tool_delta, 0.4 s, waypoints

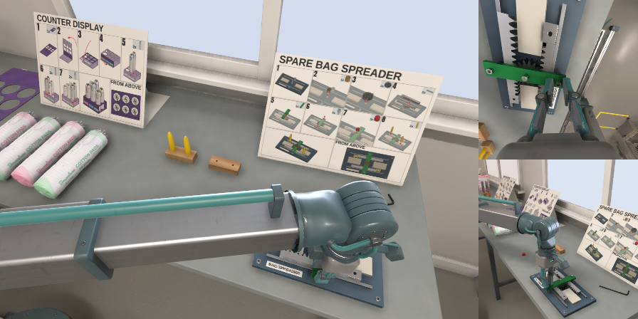R 178 558 192, 0 100 0, -6 0 -100, 17. Base. Camera 617, 1 75 66, 100 -2 0

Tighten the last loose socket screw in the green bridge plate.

R500500500500500499483
